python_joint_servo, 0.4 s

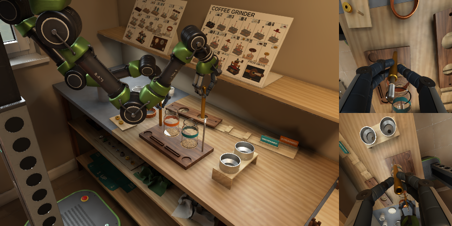R joints 38 29 118 16 -109 166, 493 -506 1148, -1 0 -100, -97 22 1, 4, tips 0 -10 145, 12 10 147, -12 12 146. L joints -49 30 78 -22 -77 -144, 510 -220 962, -3 0 -100, 98 -22 -3, 4, tips 0 10 145, 12 -11 146, -12 -11 146. Torso joints 678. Base. Camera -253 -1091 1623, 59 62 -52, 73 -68 0
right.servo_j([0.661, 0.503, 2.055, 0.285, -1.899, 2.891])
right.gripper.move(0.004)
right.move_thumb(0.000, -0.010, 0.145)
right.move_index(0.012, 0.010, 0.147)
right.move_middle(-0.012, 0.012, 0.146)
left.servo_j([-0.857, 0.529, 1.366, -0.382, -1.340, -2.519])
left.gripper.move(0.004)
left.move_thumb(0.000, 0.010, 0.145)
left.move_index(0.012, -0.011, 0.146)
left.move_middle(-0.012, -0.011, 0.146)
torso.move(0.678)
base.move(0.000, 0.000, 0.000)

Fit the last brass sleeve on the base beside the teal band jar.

right.servo_j([0.643, 0.528, 2.003, 0.257, -1.892, 2.883])
right.gripper.move(0.000)
right.move_thumb(0.000, 0.000, 0.141)
right.move_index(0.012, 0.001, 0.143)
right.move_middle(-0.012, 0.003, 0.142)
left.servo_j([-0.857, 0.529, 1.368, -0.382, -1.341, -2.520])
left.gripper.move(0.000)
left.move_thumb(0.000, 0.002, 0.141)
left.move_index(0.012, -0.003, 0.143)
left.move_middle(-0.012, -0.004, 0.143)
